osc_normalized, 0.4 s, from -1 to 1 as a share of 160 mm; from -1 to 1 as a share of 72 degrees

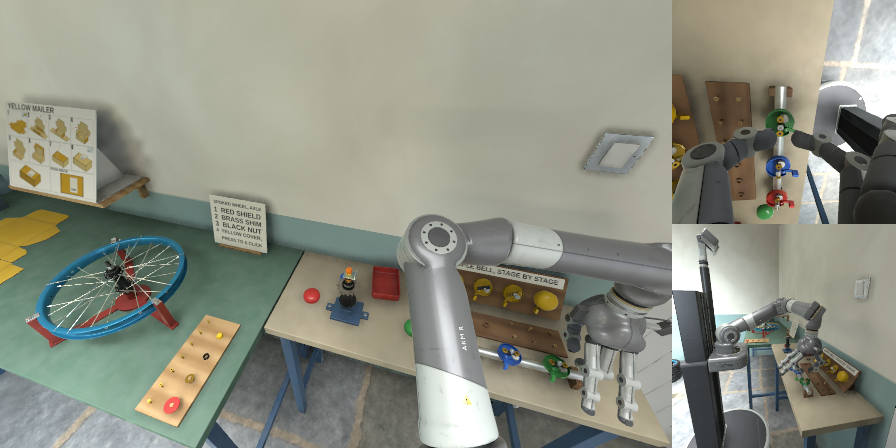R 435 -301 109, -8 1 -100, -99 6 8, 17, tips 0 -21 160, 30 124 158, 0 19 162, -30 124 158. Base. Camera 24 175 735, 76 17 -62, 22 -98 0

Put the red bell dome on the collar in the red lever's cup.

[0.000, 0.000, 0.000, 0.000, 0.000, 0.000, -1.00, 0.000, -0.378, 0.066, 0.000, -0.179, 0.109, 0.000, 0.384, 0.066, 0.000, -0.182, 0.108, 0.000, 0.000, 0.000]
